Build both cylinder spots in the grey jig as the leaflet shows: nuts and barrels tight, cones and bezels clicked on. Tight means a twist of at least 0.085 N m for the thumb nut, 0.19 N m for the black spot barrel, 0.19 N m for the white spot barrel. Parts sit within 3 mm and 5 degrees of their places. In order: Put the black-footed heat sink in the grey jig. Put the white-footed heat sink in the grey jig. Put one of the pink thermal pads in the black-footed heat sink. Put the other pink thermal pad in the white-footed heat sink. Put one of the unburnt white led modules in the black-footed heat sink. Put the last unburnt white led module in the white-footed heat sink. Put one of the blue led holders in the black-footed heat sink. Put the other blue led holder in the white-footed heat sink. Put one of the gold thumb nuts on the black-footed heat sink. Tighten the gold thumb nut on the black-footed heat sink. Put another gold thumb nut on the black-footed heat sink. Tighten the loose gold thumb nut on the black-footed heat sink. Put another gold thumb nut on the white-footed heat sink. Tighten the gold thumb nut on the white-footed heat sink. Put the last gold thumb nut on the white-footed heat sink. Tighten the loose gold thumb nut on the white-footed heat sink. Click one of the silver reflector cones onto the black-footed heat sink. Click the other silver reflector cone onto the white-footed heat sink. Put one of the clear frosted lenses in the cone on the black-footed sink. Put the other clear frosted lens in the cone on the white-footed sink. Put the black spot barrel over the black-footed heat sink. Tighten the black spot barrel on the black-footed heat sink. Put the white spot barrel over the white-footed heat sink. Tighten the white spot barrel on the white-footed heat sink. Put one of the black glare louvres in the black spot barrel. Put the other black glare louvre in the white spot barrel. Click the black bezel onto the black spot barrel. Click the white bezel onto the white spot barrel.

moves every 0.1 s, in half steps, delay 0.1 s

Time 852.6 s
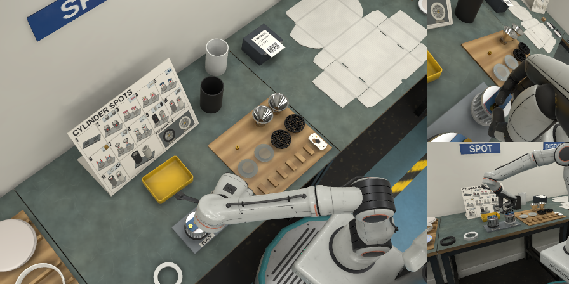C563 R526870380500600500555500584000t522552655i526578656m509564589r485560580l469559572e613783351

R501504503498512499500t499499500i500501500
Rt500498500i500502500
Rt500497500i499503500
R502500501500500500500t500497500i499503500
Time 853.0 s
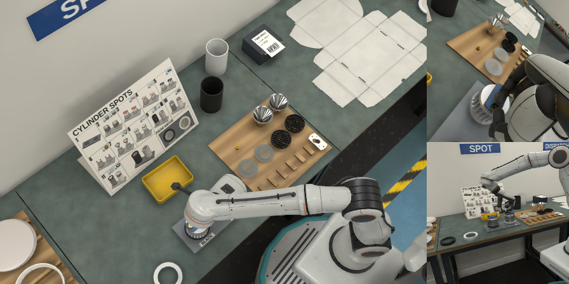C563 R525870380500600500567500574000t521551654i526579655m509564589r485560580l469559572e608784352

Rt501495500i499506500m500499503r500499502l500499502
Rt502497501i499506501m500499508r501496504
Rt502498500m500499508r500498508l501497507
Rt502500500i500501501m500500509r500499506l501499504
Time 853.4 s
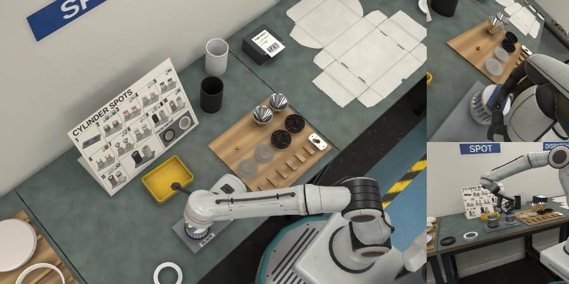C563 R525870380500600500567500574007t522546654i525586656m509563592r486558582l468558574e608785352

Rm500501505r500500504l502497505
Rm500500503r500500503l501498504
Rm500500503r500500503
Rr500500503l500500502
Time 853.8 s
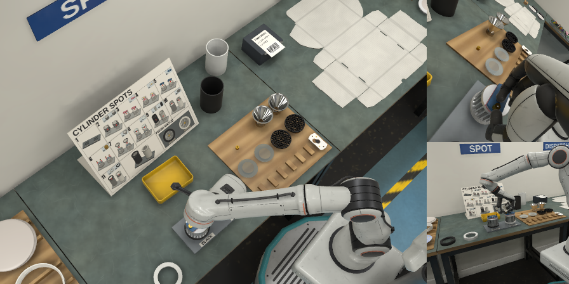C563 R525870380500600500567500574008t524546654i525587657m509563601r486557589l470555581e608785352

Rm500500503r500500503l500501502
Rr500500503
R502488501500496500500m500499502l501501502
R502474501500490500500t500497500i499503500
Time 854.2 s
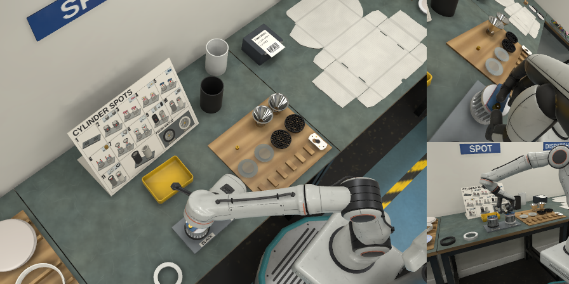C563 R525870380500600500567500574007t524546654i525587657m509563604r486557593l469555584e608784352

R504466506500478500500t500496500
R506468511500468500500
R509474518500464500500
R508478526500464500500
